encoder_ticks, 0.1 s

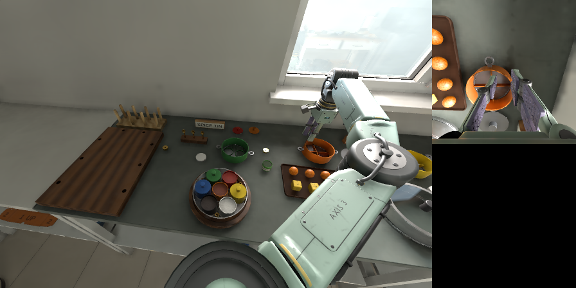R joints 53 99 -92 48 -82 95 -95, 824 -323 85, 0 0 -100, 100 1 0, 28. Torso joints 620. Base. Camera 237 12 553, 70 10 -70, 14 -99 0
2650,3178,1002,2599,1118,3123,966,28,620,0,0,2048

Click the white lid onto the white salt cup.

2650,3178,1002,2599,1118,3123,966,28,620,3,-32,2048
